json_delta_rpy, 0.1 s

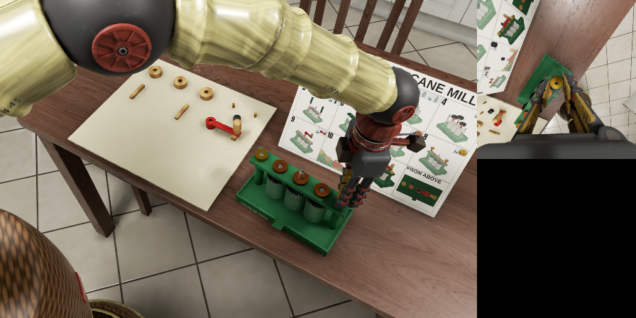R 748 -89 177, 0 0 -100, -40 -92 0, 28. Camera 356 -373 898, 26 51 -82, 90 -44 1

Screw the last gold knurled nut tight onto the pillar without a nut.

{"arm": {"position": {"x": 0.3, "y": 0.1, "z": -2.5}, "grip": 0.13}}
